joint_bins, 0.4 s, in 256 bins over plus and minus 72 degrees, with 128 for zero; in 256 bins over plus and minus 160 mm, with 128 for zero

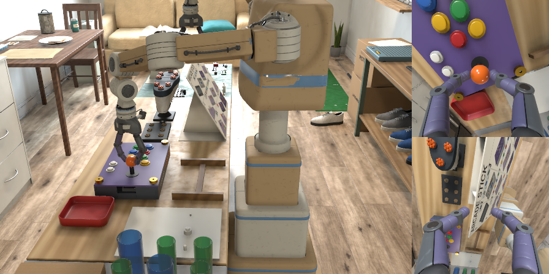R joints 141 48 -123 129 -75 29 -22, 302 -316 331, 0 0 -100, -99 -14 0, 38, tips 0 -27 146, 0 27 147. L joints 88 9 -112 62 -69 8 120, 464 175 110, 0 0 -100, -91 42 0, 29, tips 0 23 146, 0 -23 147. Torso joints 590. Base. Camera 157 1364 749, 5 -90 -43, -100 -5 -2

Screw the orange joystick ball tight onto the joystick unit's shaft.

128 128 128 128 128 128 128 76 128 128 128 128 128 128 137 125 108 135 144 140 62 29 128 128 128 128 128 128 128 128 128 128
